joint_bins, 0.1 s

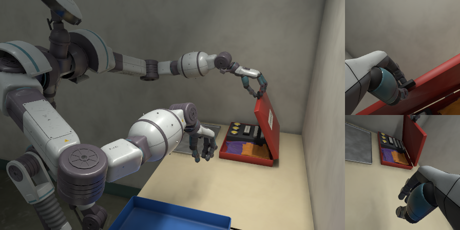R joints 88 30 -83 110 56 -59 27, 624 109 181, 0 0 -100, 57 82 0, 20, tips 21 38 153, 30 78 155, 6 78 155. L joints 45 67 -14 89 61 -43 8, 794 622 310, 39 1 -92, -92 -1 -39, 10, tips 22 -47 152, 30 -78 154, 6 -77 154. Torso joints 512. Base. Camera 862 -934 802, -30 87 -38, 94 33 0

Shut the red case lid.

128 128 128 128 128 128 128 42 128 128 128 128 128 128 128 128 128 128 128 128 128 128 128 128 29 128 131 128 128 128 128 128 128 128 128 128 128 128
